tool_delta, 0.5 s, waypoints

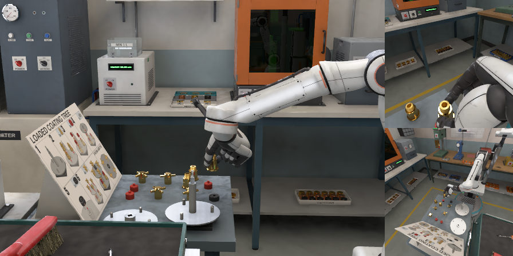R 67 486 1413, -39 79 47, 76 -1 64, 10, tips 21 43 176, 22 87 178, 9 62 92, -14 58 81, -31 59 74. Base. Camera 588, 0 26 97, 100 0 0

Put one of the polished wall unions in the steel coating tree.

R449414426499500501490t504525492i504476491m500502497r499502499l500500499 B500500500
